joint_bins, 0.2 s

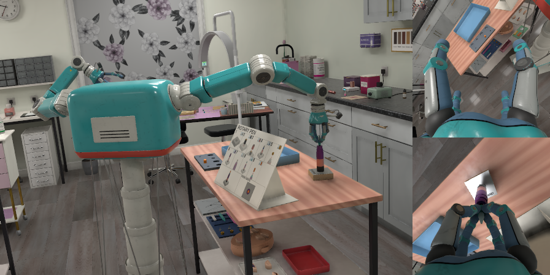R joints 37 111 -85 64 -46 61 8, 201 -797 170, 1 -1 -100, -55 84 -2, 8, tips 0 -11 122, 11 0 122, 0 11 122, -11 0 122. L joints 50 63 -5 113 -62 89 -101, 389 222 434, 9 -76 -64, -96 -23 14, 126, tips 0 73 123, 73 0 123, 0 -73 123, -73 0 123. Torso joints 533. Base. Camera -1762 -783 658, 95 24 -22, 22 -97 -9

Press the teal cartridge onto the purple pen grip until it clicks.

127 126 127 126 129 126 127 0 128 128 128 128 128 128 128 128 128 128 128 128 128 128 128 128 128 128 128 255 128 128 128 128 128 128 128 128 128 128 128 128 128 128 128 128
